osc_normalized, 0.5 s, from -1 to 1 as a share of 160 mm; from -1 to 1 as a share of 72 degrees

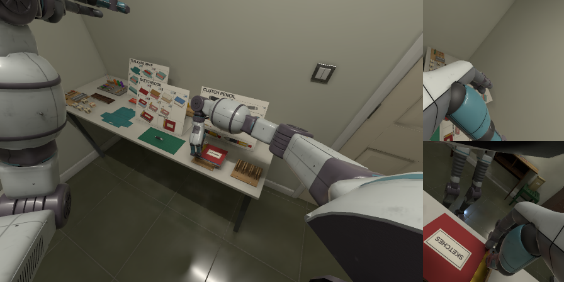R 655 -182 79, 1 -1 -100, -75 66 -1, 10, tips 21 43 153, 34 72 155, 9 74 154. L 716 18 691, 47 -83 -30, -86 -51 4, 119, tips 21 14 152, 30 -130 154, 6 -130 154. Base. Head -22 46. Camera 102 -30 749, 64 -26 -72, -38 -93 0

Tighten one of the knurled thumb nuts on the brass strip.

[-0.001, -0.004, 0.000, 0.002, -0.004, -0.161, 1.00, 0.005, 0.047, -0.025, -0.006, -0.035, -0.012, -0.002, -0.027, -0.011, 0.000, 0.000, 0.000, 0.000, 0.000, 0.000, -1.00, 0.000, 0.000, 0.000, 0.000, 0.000, 0.000, 0.000, 0.000, 0.000, 0.000, 0.000, 0.000, 0.000, 0.000]
